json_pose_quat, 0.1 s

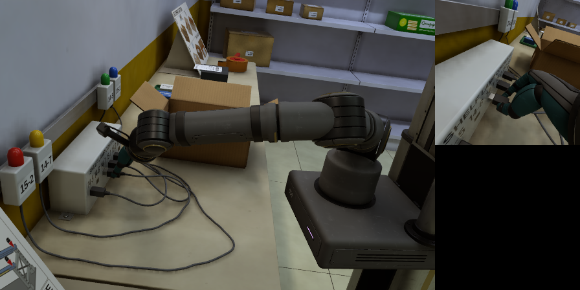R 607 20 51, 50 -10 -86, -22 -98 -2, 4, tips 12 27 104, 13 49 106, 5 38 53. Base. Camera 517 759 492, -15 -89 -44, -99 11 12
{"arm": {"position": [0.607, 0.020, 0.051], "rotation": [0.021, 0.959, -0.107, 0.261], "gripper": 0.004, "thumb": [0.012, 0.027, 0.104], "index": [0.013, 0.049, 0.106], "middle": [0.005, 0.038, 0.053]}, "base": [0.000, 0.000, 0.000]}

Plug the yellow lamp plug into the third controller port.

{"arm": {"position": [0.612, 0.022, 0.051], "rotation": [0.023, 0.958, -0.115, 0.262], "gripper": 0.000, "thumb": [0.018, 0.059, 0.088], "index": [0.020, 0.017, 0.087]}}
